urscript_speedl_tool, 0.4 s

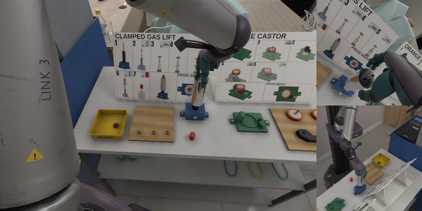R 139 379 461, 0 100 0, 7 0 100, 61, tips 15 9 124, 24 85 126, 6 85 125, -10 41 66, -21 39 59. Camera 594, -3 75 66, 100 3 0

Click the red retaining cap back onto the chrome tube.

speedl(in_tool([0.034, -0.055, -0.108, -0.01, 0.00, 0.00]), a=5)
rq_move(157)
set_thumb([0.000, 0.029, 0.000])
set_index([0.000, -0.032, 0.000])
set_middle([0.000, -0.032, 0.000])
set_ring([0.000, 0.000, 0.000])
set_little([0.000, 0.000, 0.000])
